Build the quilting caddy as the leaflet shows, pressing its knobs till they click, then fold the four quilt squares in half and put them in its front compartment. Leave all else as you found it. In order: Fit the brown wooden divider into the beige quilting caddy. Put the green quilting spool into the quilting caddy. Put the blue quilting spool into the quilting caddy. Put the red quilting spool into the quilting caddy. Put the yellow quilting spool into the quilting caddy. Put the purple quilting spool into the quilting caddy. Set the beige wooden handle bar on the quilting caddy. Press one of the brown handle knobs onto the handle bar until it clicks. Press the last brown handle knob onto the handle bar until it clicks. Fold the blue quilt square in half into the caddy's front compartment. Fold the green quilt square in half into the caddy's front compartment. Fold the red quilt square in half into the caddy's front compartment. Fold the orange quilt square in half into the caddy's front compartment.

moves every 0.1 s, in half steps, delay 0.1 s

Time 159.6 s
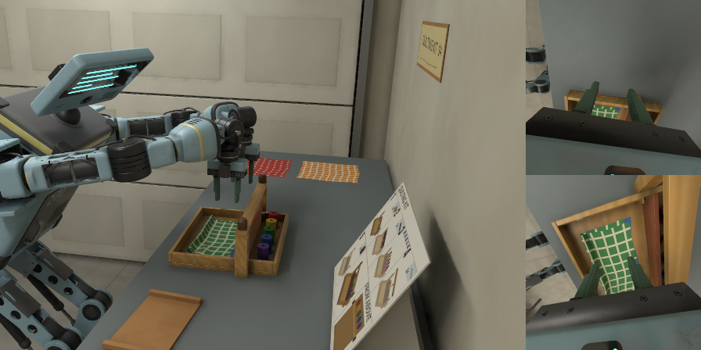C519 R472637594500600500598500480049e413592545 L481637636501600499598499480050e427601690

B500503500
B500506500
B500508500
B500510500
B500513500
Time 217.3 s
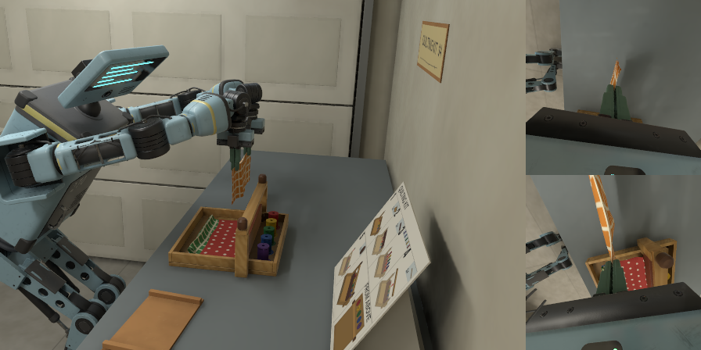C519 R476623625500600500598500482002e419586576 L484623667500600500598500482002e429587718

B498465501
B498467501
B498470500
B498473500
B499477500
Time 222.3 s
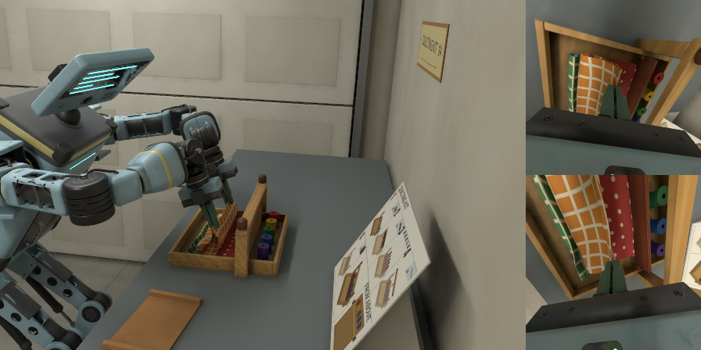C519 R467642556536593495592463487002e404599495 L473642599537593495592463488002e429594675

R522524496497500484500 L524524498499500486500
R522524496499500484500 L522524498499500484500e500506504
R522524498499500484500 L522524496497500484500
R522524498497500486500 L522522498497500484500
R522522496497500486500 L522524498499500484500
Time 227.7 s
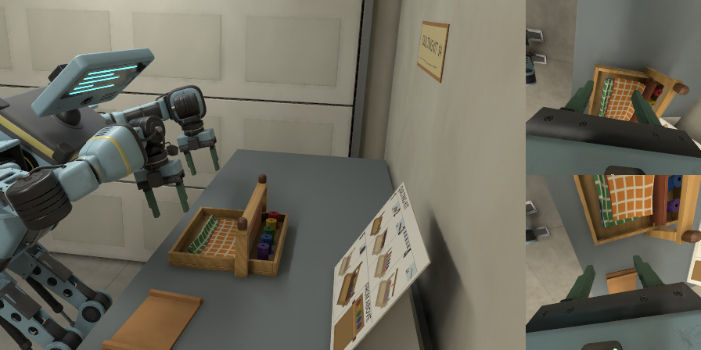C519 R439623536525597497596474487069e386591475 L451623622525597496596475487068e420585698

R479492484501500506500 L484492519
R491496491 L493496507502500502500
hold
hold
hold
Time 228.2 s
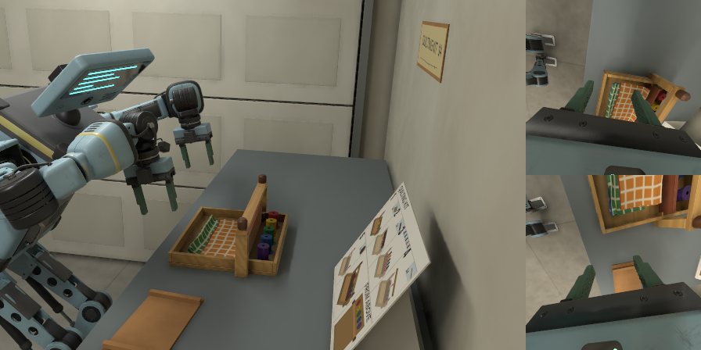C519 R434621532521598498597479487069e382590472 L447620626521598497597479487068e418584701

R500500502
hold
hold
hold
hold
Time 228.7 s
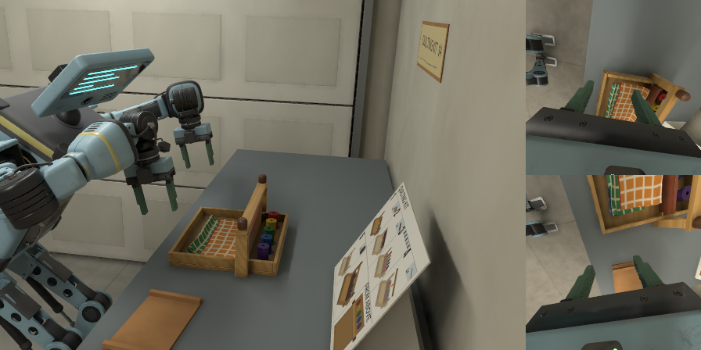C519 R434621532521598498597479487069e382590473 L447620626521598497597479487068e418584701

hold
hold
hold
hold
hold
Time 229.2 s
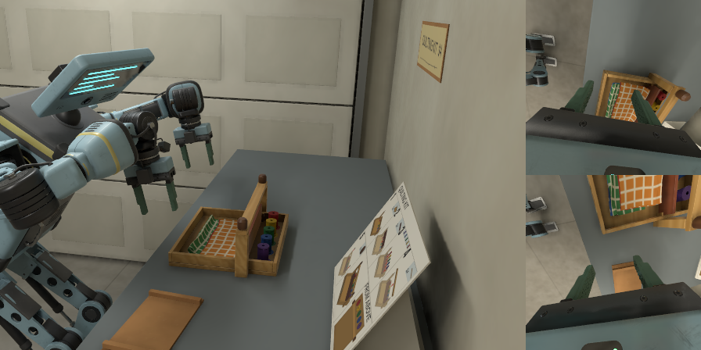C519 R434621532521598498597479487069e382590473 L447620626521598497597479487068e418584701

done
